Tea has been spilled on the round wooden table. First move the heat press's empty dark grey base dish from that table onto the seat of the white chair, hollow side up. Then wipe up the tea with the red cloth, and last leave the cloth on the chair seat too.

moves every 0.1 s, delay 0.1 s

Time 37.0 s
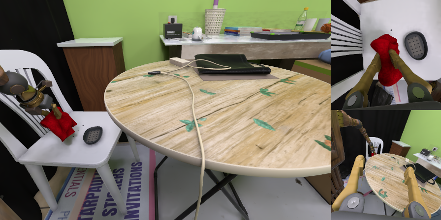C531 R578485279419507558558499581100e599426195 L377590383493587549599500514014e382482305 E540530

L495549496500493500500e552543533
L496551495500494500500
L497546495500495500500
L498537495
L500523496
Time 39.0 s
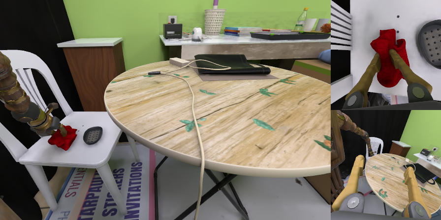C531 R578485279419507558558499581100e599427195 L374613382490587549598499521022e404504318 E540530

L501500496500500500532
hold
hold
L501493497500499501507
L500482497
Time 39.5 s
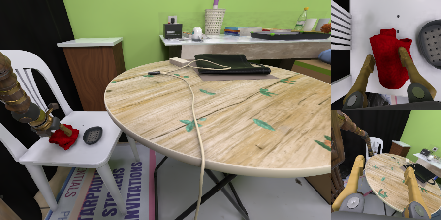C531 R578485279419507558558499581100e599427195 L374613382490587549598499521060e404504317 E540530

L501472496499499501512
L501465495
Re503509512 L502463495500500500500e481462498
Re503508513 L502463495501500499509e487463499
L503464494e495462503
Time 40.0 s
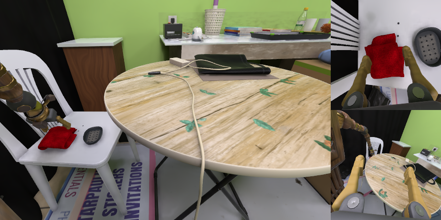C531 R578485279419507558558499581100e599427195 L374602383489587548597500522082e397492317 E540530

L504465492e503462508
L503464492500500500500
L500463493500500501500
L500459493500500501508
L500451491
